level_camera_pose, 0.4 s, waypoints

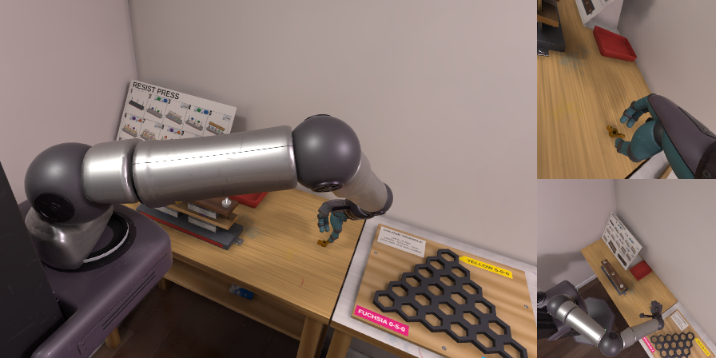R 218 650 717, 0 100 1, -32 -1 95, 27, tips 15 26 124, 23 68 125, 6 68 125, -10 40 66, -22 39 59. Base. Camera 700, 5 56 83, 100 -8 0
R555663429500600501468499595027t500500500i500500500m500500500r500500500l500500500 B500500500

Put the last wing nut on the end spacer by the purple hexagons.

R554672430500600501469499595027
